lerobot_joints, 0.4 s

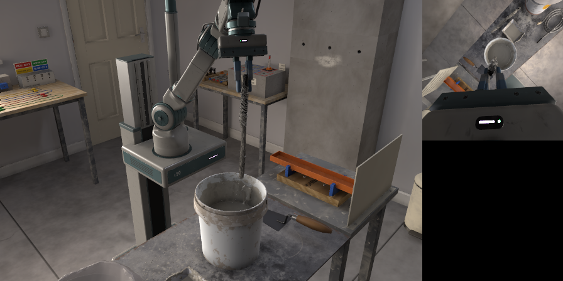R joints -19 36 -79 53 -140 -97 1, 596 -175 1312, 23 -17 -96, -64 -76 -2, 12. Torso joints 509. Base. Camera 1146 -819 1567, -65 63 -42, 70 71 -2
{"j1.pos": -19.3, "j2.pos": 36.2, "j3.pos": -78.8, "j4.pos": 53.1, "j5.pos": -140.2, "j6.pos": -96.6, "j7.pos": 1.2, "grip.pos": 11, "t1.pos": 509.2, "forward.pos": 0.0, "left.pos": 0.0, "turn_left.pos": 0.0}

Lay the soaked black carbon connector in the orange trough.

{"j1.pos": -31.7, "j2.pos": 35.2, "j3.pos": -79.7, "j4.pos": 54.9, "j5.pos": -140.8, "j6.pos": -89.8, "j7.pos": 0.4, "grip.pos": 0, "t1.pos": 509.2, "forward.pos": 0.0, "left.pos": 0.0, "turn_left.pos": 0.0}
